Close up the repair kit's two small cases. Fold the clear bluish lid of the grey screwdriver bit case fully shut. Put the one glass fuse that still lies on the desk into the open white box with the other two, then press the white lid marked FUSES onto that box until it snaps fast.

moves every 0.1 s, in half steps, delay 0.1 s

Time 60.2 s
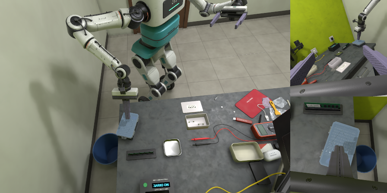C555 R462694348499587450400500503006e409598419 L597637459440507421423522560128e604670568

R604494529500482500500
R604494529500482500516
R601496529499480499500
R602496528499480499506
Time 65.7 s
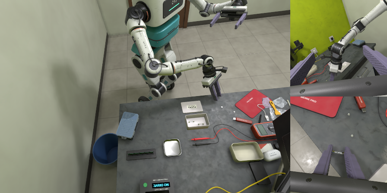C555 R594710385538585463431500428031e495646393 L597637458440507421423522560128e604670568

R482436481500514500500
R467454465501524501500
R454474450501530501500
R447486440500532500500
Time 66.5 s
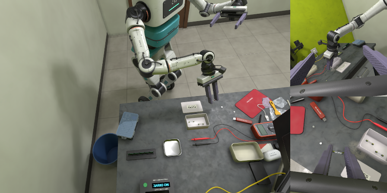C555 R576696366521585453409501460031e486641389 L597637459440507421423522560128e604670568

R443504439499532501500
R447506443500534500500
R450508446500530500500
R451508447500522500500
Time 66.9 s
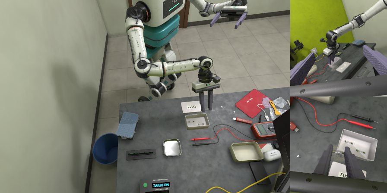C555 R564698353509585449401500483031e482641388 L597637459440507421423522560128e604670568

R458508455500514500500
R467508465500508500500
R481504480
R492502491499502501500
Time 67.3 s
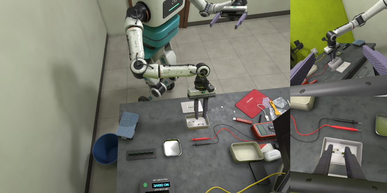C555 R556699344504586448400500493031e478640387 L597637459440507420423522560128e604670568

hold
R501500501
hold
R499512501
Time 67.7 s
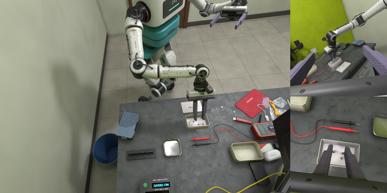C555 R555699343503585448400500494031e478640387 L597637458440507421423522560128e604670568

R494532500
R492548500
R494552500501498499500
R500546500
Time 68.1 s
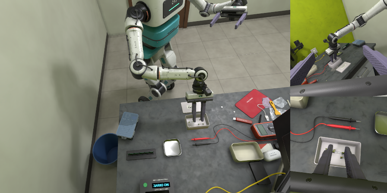C555 R554707343503585448400500493031e477643389 L597637458440507421423522560128e604670568

R500534500500500500500e506506503
R501520501500500500510
R500508500500500500508
hold
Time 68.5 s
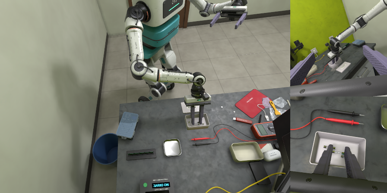C555 R554713343504586449400500493032e478644389 L597637459440507420423522560128e604670568

hold
hold
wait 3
R500482500
R501460501
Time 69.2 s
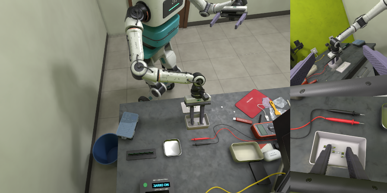C555 R554713343503586449400500493039e478644389 L597637458440507421423522560128e604670568

R501440501
R498432507500500500539
R498442530
R497464558501500501540
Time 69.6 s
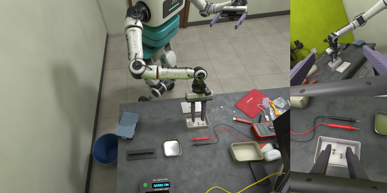C555 R554700345504585448400500493039e476640387 L597637458440507421423522560128e604670568

R496486578501500501540
R494504585500500500540
R494520579500500500540
R495528568501500501540
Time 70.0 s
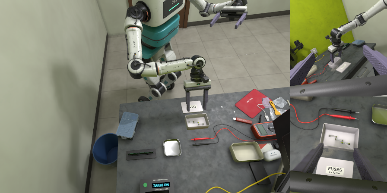C555 R553698361504585448400500493098e475642388 L597637459440507421423522560128e604670568

R498526548
R499520531
R500510514
hold
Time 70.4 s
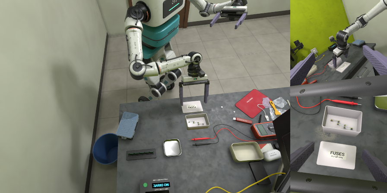C555 R552703371504586449400500493128e476645389 L597637458440507421423522560128e604670568

hold
R500522500
R500542500
R499544499500502500500
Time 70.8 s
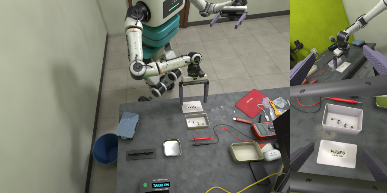C555 R552706371504586449400500493128e476646390 L597637459440507421423522560128e604670568

R500534497
R499528499
R500524500
R500514500
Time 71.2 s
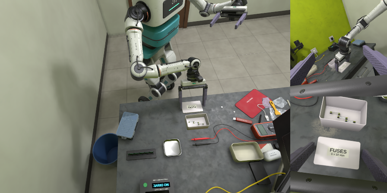C555 R552713371503586449400500494128e476649391 L597637459440507421423522560128e604670568

hold
hold
R500500500500500500489
hold
hold
